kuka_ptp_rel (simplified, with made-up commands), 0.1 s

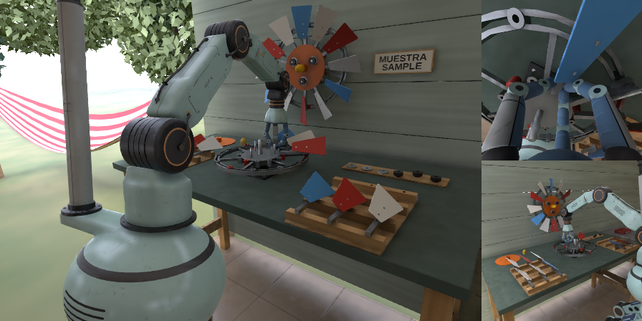R joints 2 38 70 2 66 101, 572 -16 78, -7 3 -100, -24 -97 -1, 11, tips 0 -19 146, 9 7 145, -6 7 146. Torso joints 200. Base. Camera -488 -470 390, 82 48 -31, 49 -87 -6

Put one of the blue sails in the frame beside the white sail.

PTP_REL {A1 0.02, A2 -0.08, A3 -0.02, A4 0.00, A5 0.09, A6 -0.01}
GRIP(28.1)
SET_thumb({thumb_x 0.0, thumb_y -2.2, thumb_z -0.2})
SET_index({index_x 1.7, index_y 0.4, index_z 0.7})
SET_middle({middle_x -1.9, middle_y -0.6, middle_z -0.3})
